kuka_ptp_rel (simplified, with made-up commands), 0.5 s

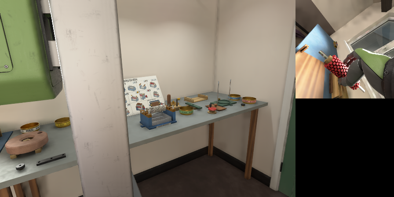R joints -28 86 139 -76 78, 431 -405 284, 29 -43 -85, 90 -18 39, 37, tips 15 18 125, 24 70 125, 7 71 125, -10 44 56. Torso joints 793. Base. Camera -104 380 438, -30 -92 -25, -94 33 -5

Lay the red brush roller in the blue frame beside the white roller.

PTP_REL {A1 -0.96, A2 1.47, A3 0.13, A4 -0.18, A5 1.78}
GRIP(22.7)
SET_base({forward 0.2, left 0.0, turn_left -16.06})
